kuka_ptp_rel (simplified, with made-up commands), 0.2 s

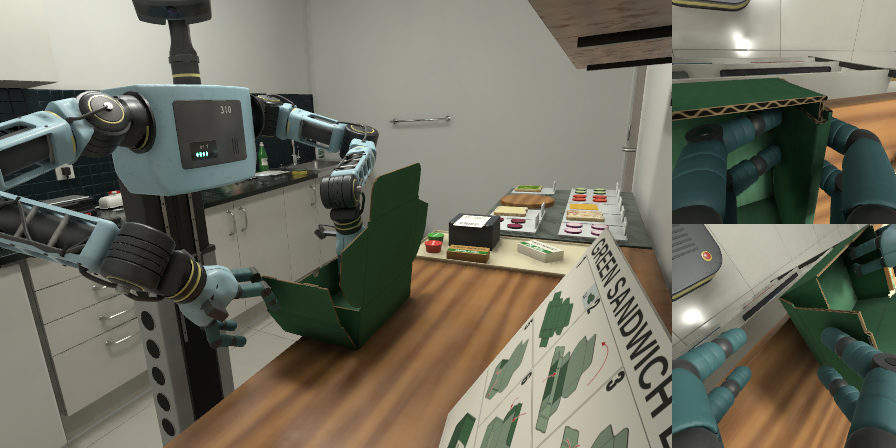R joints 31 77 -53 104 123 -58 -56, 411 -239 947, 4 73 -68, 50 57 65, 59, tips 19 -38 131, 19 37 131, -19 38 131, -19 -38 131. L joints 72 20 -96 92 67 -97 -14, 429 99 892, 0 33 -94, -2 94 33, 3, tips 18 11 128, 19 -8 126, -19 -8 126, -19 11 129. Torso joints 769. Base. Camera 860 -671 1247, -52 81 -25, 85 53 -6

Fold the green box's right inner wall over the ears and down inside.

R: PTP_REL {A1 3.96, A2 -4.83, A3 -1.06, A4 1.71, A5 -6.92, A6 -1.05, A7 -2.98}
R: GRIP(59.8)
R: SET_index({index_x 0.0, index_y 0.4, index_z 1.0})
L: GRIP(0.0)
